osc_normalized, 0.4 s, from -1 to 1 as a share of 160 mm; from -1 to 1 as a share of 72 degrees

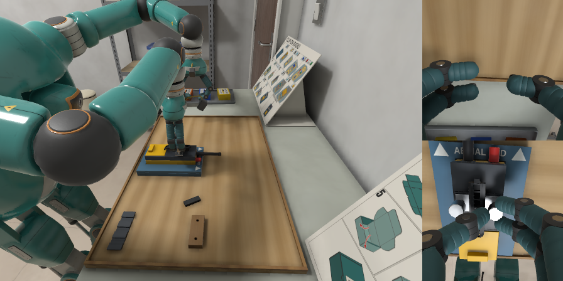R 438 0 88, 0 0 -100, 11 -99 0, 4, tips 0 -11 145, 12 11 146, -12 9 146. L 461 258 115, 0 0 -100, -100 0 0, 25, tips 0 21 129, 12 -20 131, -12 -20 130. Base. Camera 553 -517 430, -4 84 -54, 100 4 -2

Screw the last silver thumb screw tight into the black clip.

[0.000, 0.002, 0.037, 0.003, -0.006, 0.153, 0.83, 0.000, -0.071, 0.021, 0.000, 0.061, 0.019, 0.000, 0.066, 0.019, 0.000, 0.000, 0.000, 0.000, 0.000, 0.000, 0.60, 0.000, 0.000, 0.000, 0.000, 0.000, 0.000, 0.000, 0.000, 0.000, 0.000, 0.000, 0.000]
